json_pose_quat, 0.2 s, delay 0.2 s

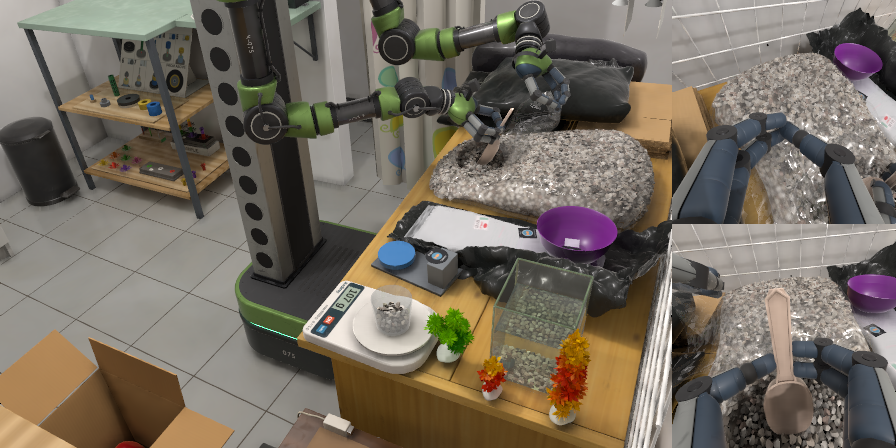R 550 49 811, 91 -2 -41, -1 -100 1, 11, tips 0 -14 128, 12 14 130, -12 14 130. L 647 138 856, 66 -44 -61, -55 -83 0, 0, tips 0 3 143, 12 -6 142, -12 -4 148. Base. Camera 880 -1224 1504, -44 68 -58, 87 48 -10
{"right": {"position": [0.550, 0.049, 0.811], "rotation": [0.007, 0.840, -0.004, 0.542], "gripper": 0.011, "thumb": [0.000, -0.014, 0.128], "index": [0.012, 0.014, 0.130], "middle": [-0.012, 0.014, 0.130]}, "left": {"position": [0.647, 0.138, 0.856], "rotation": [0.128, 0.860, -0.258, 0.421], "gripper": 0.000, "thumb": [0.000, 0.003, 0.143], "index": [0.012, -0.006, 0.142], "middle": [-0.012, -0.004, 0.148]}, "base": [0.000, 0.000, 0.000]}

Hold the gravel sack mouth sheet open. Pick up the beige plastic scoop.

{"right": {"position": [0.542, 0.049, 0.802], "rotation": [0.007, 0.872, -0.004, 0.490], "gripper": 0.000, "thumb": [0.000, -0.002, 0.120], "index": [0.012, 0.003, 0.125], "middle": [-0.012, 0.003, 0.124]}, "left": {"position": [0.647, 0.139, 0.856], "rotation": [0.126, 0.861, -0.257, 0.421], "thumb": [0.000, -0.014, 0.134], "index": [0.012, -0.005, 0.141], "middle": [-0.012, 0.018, 0.137]}}
